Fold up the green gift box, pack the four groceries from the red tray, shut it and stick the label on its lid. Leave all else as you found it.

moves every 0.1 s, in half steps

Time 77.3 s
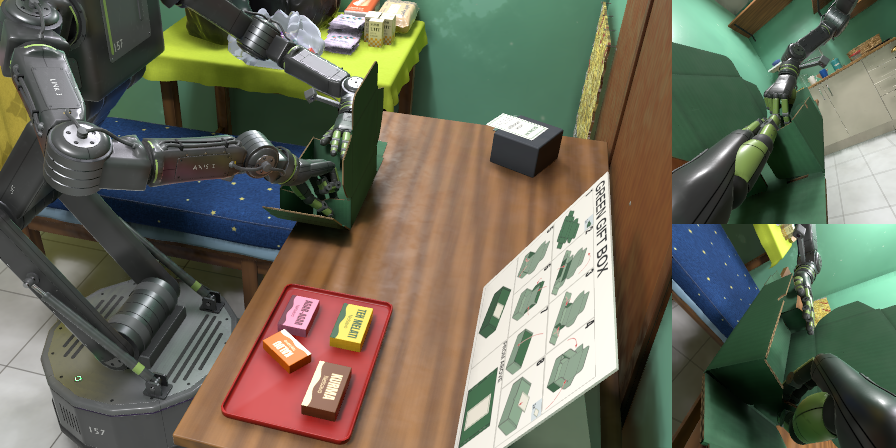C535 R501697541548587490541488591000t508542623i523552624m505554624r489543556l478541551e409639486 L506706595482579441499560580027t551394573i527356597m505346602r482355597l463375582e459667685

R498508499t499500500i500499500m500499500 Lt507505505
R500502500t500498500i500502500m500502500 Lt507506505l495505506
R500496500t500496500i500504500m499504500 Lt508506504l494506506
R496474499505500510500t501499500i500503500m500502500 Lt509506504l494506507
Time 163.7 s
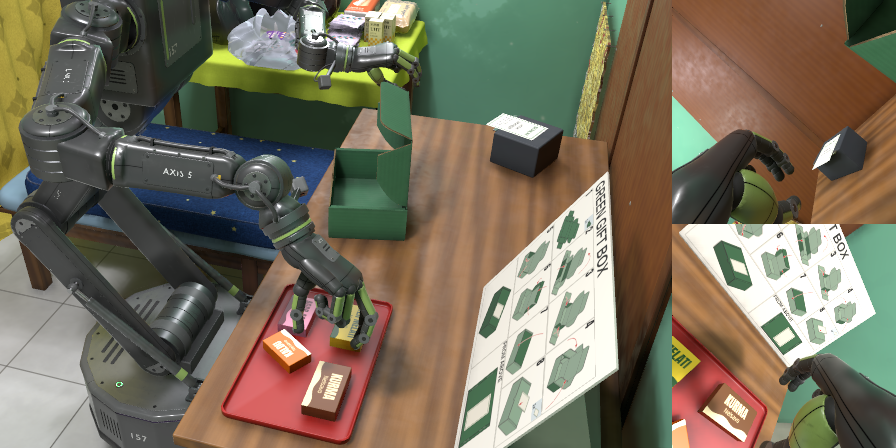C535 R501674432491595470596500472067t515506624i523588625m506588625r490540566l479539560e409624470 L546668625572568509431571516024t515473624i524434625m506433625r490459566l479461560e485647702

R499540502
R500584500
R499600502
R497588500
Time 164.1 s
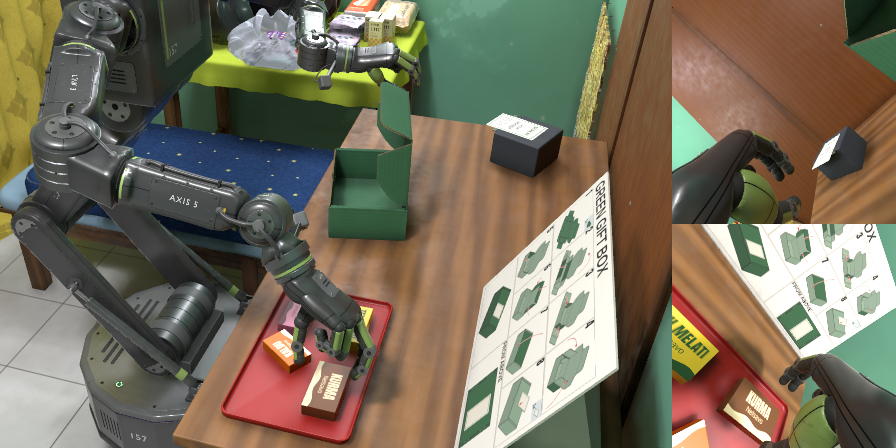C535 R502691431491595471596500472067t515506624i523588625m506588625r490540566l479539560e411628471 L546669625572569510431570516024t515473624i524434625m506433625r490459566l479461560e485647702

R496570502
R497550503498498499500
R499526504
hold
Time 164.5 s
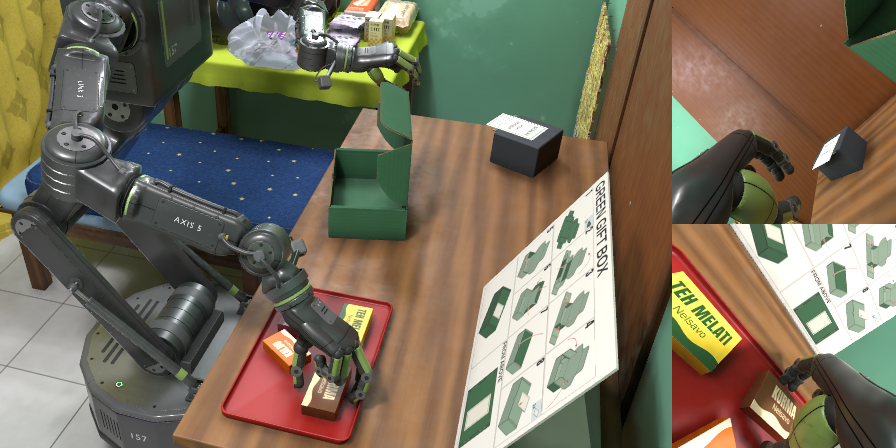C535 R501701431492595470596500472067t515506624i523588625m506588625r490540566l479539560e412633472 L546669625572568510431571516024t515473624i524434625m506433625r490459566l479461560e485647702

hold
R499496502t500506500i500494500m500495500
hold
Ri500494500m500495500
Rt500505500i500495500m500495500
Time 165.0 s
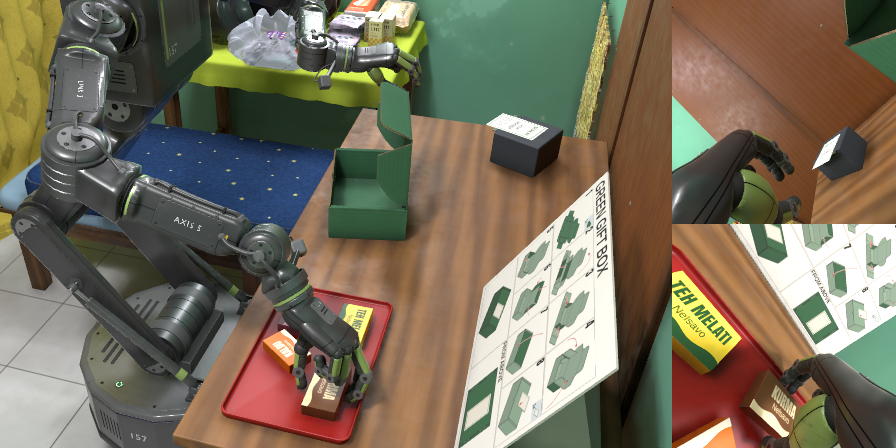C535 R501701431492595470596500472057t515511624i523582625m506583625r490540566l479539560e412633472 L546669625572568510431571516024t515473624i524434625m506433625r490459566l479461560e485647702

Ri500495500m500495500
Rt500504500i500495500m500495500
Rt500504500i500495500m500495500
Rt500504500i500495500m500495500
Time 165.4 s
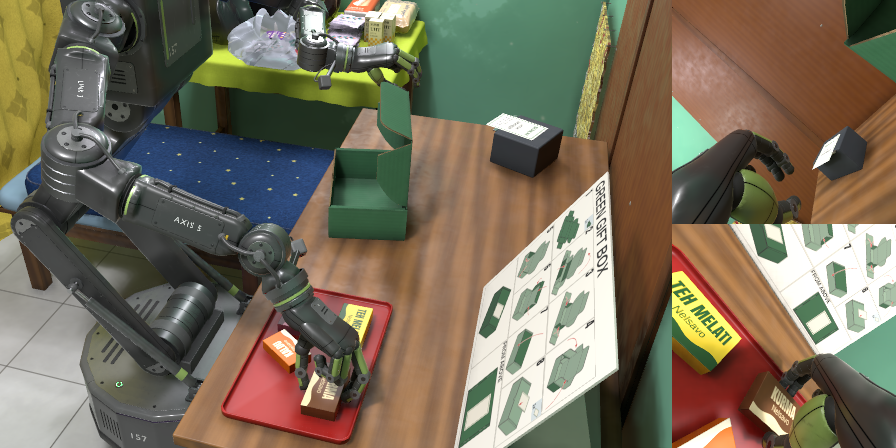C535 R501701431492595470596500472048t515514624i523577625m506578625r490540566l479539560e412633472 L546669625572568510431571516024t515473624i524434625m506433625r490459566l479461560e485647702

Rt499500500i501500500m500499500
Rt500505500i500499500m500499500r500500499l500500499
Rt501511499i500497500m500497499r500500497l501500497
Rt501514498i499494499m500495498
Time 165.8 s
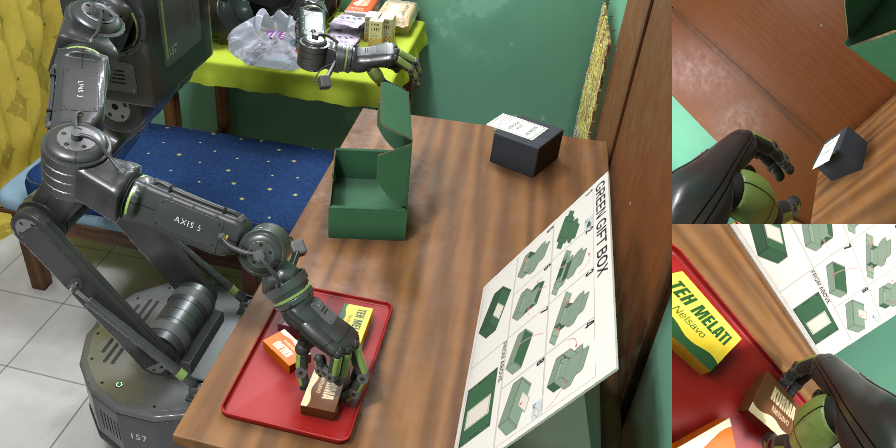C535 R501700431492595470596500472047t515515625i524577625m506577625r490540565l479539558e412633472 L546669625572568510431571516024t515473624i524433625m506433625r490459566l479461560e485647702

Rm500494498r500500497l501501497
Rt501513498i499492499m500492499r500500497l501500497
Rm500492499r500500497l500500498
Rt501513498r500500497l500500498
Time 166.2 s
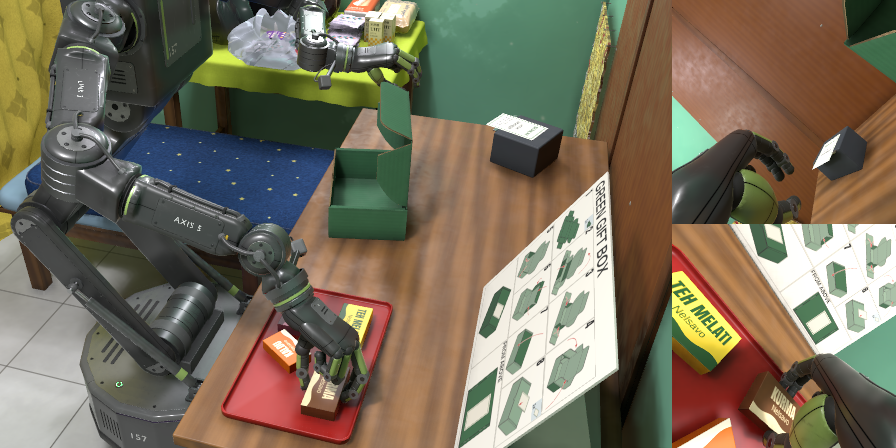C535 R501701431492595470596500472045t515516624i524576625m507576625r490540561l479539555e412633472 L546669625572568510431571516024t515473624i524434625m506433625r490459566l479461560e485647702

Rr500500497l500500498
R499490504
R497454513r500501498l500501498
R496418523500498500500
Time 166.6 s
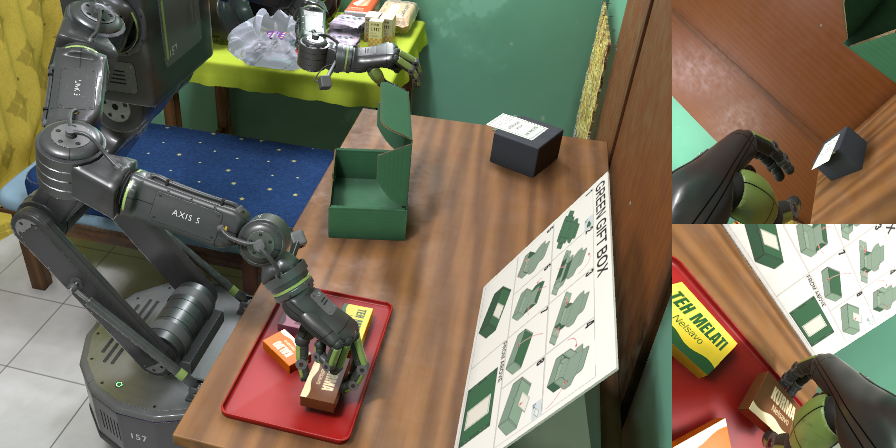C535 R501694433492595470596500473045t516516624i524576625m507576625r491540558l479540552e411631471 L546669625572568510431570516024t515473624i524434625m506433625r490459566l479461560e485647702

R497416540500490500500
R497438558500480500500r499501499l500501499
R500462572500472500500
R503478582502466501500e484484497
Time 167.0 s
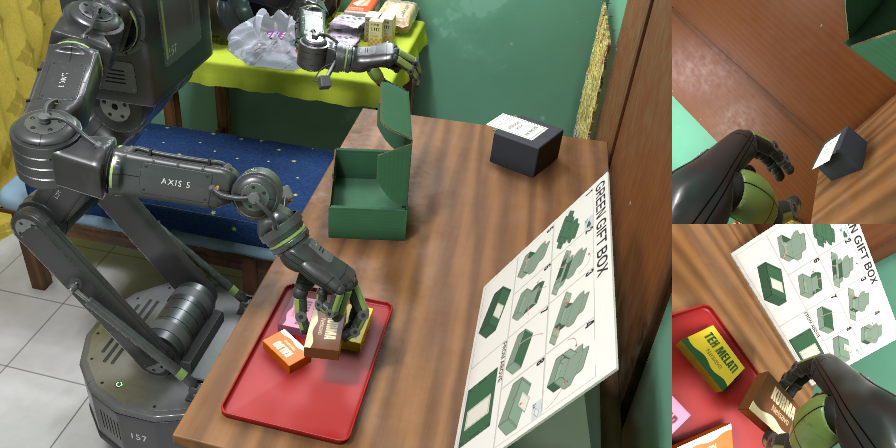C535 R501683446497595469599500489045t516516624i524576625m507576625r490541557l478541551e405626470 L546669625572568510431571516024t515473624i524434625m506433625r490459566l479461560e485647702

R504486586502462501500r500501499
R504484586500462500500
R503486588500462500500
R503484588503464500500
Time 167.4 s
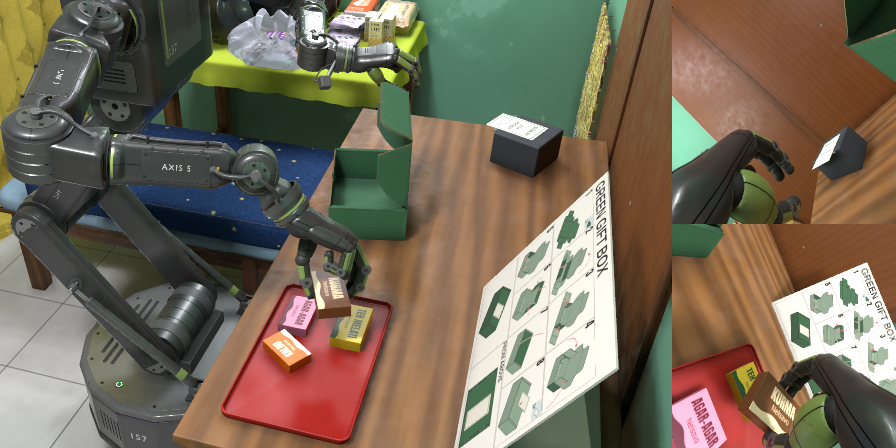C535 R503681465506595469598500518045t516516624i524576625m507576625r490542556l478541551e402624470 L546669625572568510431571516024t515473624i524433625m506433625r490459566l479461560e485647702

R504484586503464500500
R504484586500462500500
R503486588500462500500
R501488586502464501500
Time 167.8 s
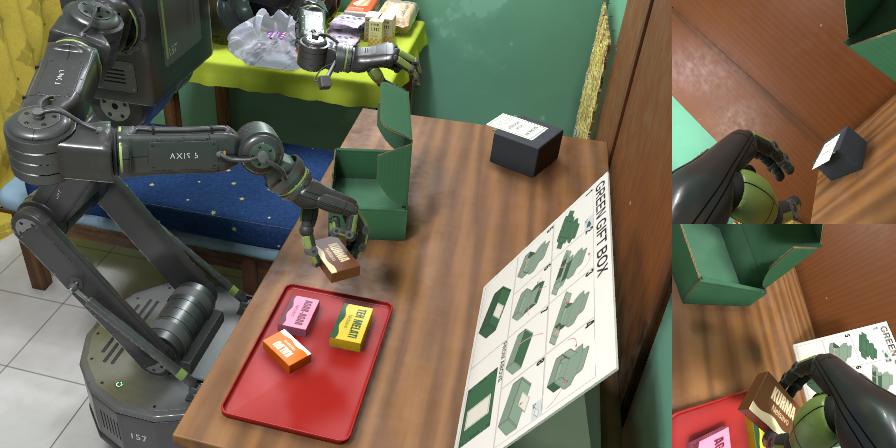C535 R504678483514595472590500545045t516516624i524576625m507576625r490542556l478541551e403625470 L546669625572568510431571516024t515473624i524433625m506433625r490459566l479461560e485647702

R501492586502462501500
R501494586500462500500
R501496586501464498500e529504504
R501496586503464500500e533504505
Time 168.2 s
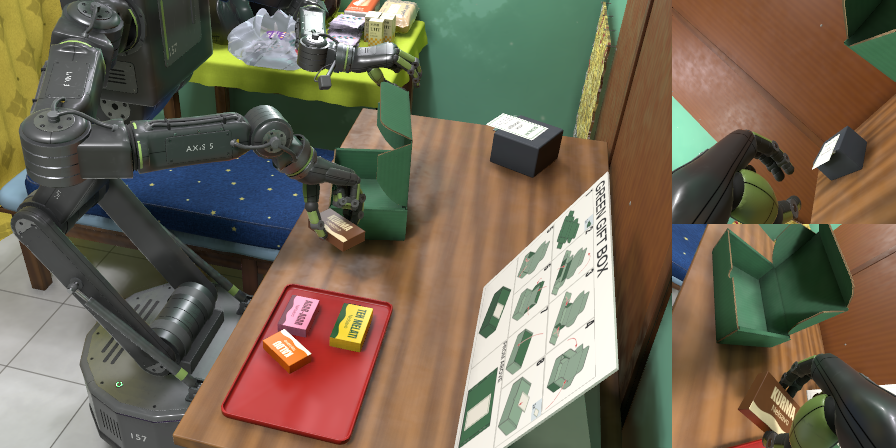C535 R505677502521595477574500568045t516516624i524576625m507576625r490542556l478541551e408626470 L546669625572568509431571516024t515473624i524434625m506433625r490459566l479461560e485647702

R503494585500462500500e537506506
R504496586500462500500e539510507
R503498585500464500500e546508511 L499498502
R503498585500464500500
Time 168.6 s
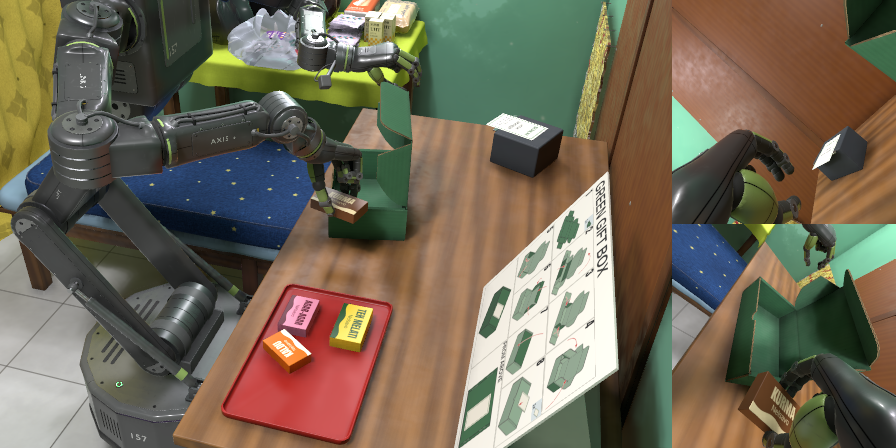C535 R507677521527595484551500586045t516516624i524576625m507576625r490542556l478541551e417627472 L546669625572568510431571516024t515473624i524434625m506433625r490459566l479461560e485647702

R503498588502462501500
R503498585502462501500
R506498585501464498500
R510498586501466498500
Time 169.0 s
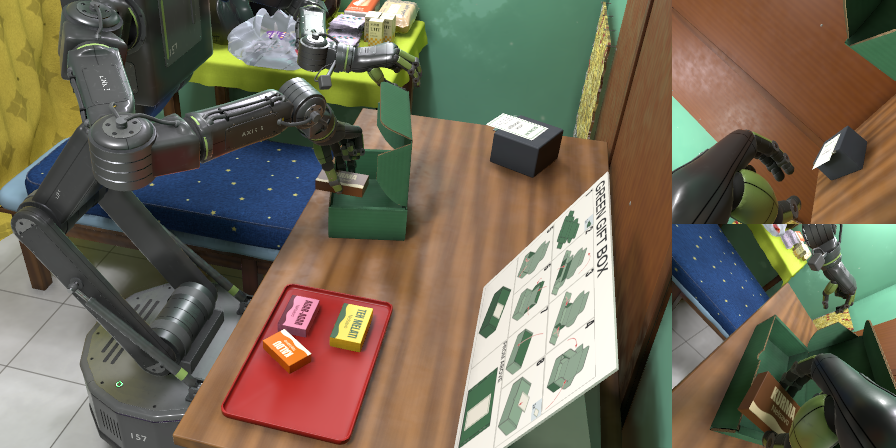C535 R508677540530595492525500597045t516516624i524576625m507576625r490542556l478541551e428630476 L546669625572568510431571516024t515473624i524434625m506433625r490459566l479461560e485647702

R519502588500472500500
R530504590500478500500
R538510587500482500500e577510552
R541518578500486500500e570510553
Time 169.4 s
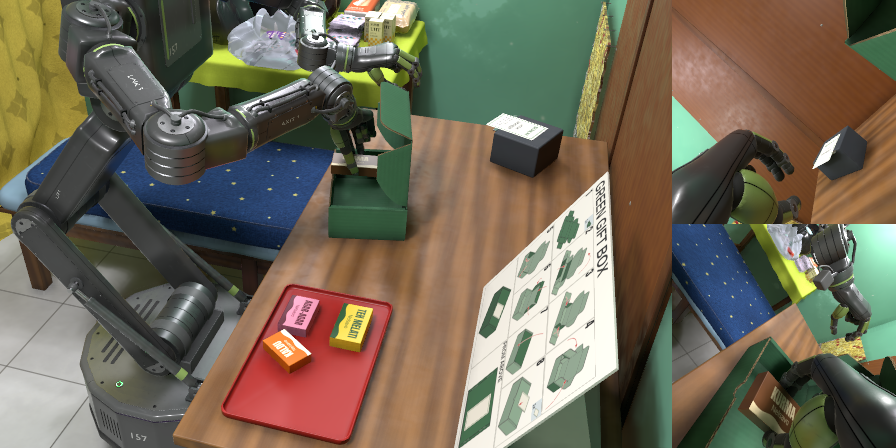C535 R516680559530595497509500600045t516516624i524576625m507576625r490542556l478541551e445634486 L546669625572569510431570516024t515473624i524434625m506433625r490459566l479461560e485647702

R533536556501492498500
R523554534501496498500
R515568513
R510570501
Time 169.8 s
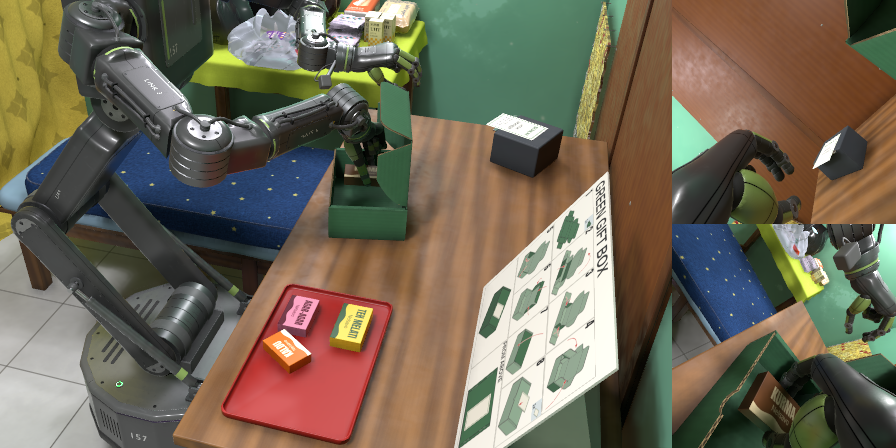C535 R521690566530595498506500600045t516516624i524576625m507576625r490542556l478541551e452640494 L546669625572569509431571516024t515473624i524434625m506433625r490459566l479461560e485647702

R504560498
R501544498
R498522499
hold
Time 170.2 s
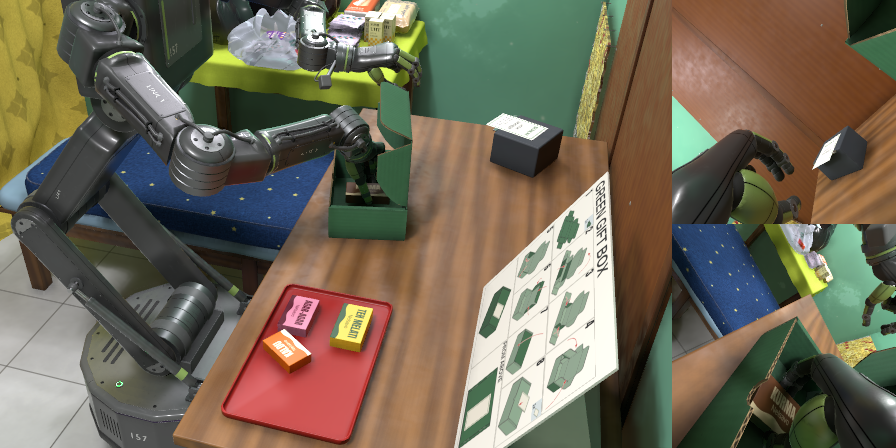C535 R522701566531595499506499600045t516516624i524576625m507576625r490542556l478541551e451645496 L546669625572569509431571516024t515473624i524433625m506433625r490459566l479461560e485647702

hold
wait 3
R497498497
hold
hold
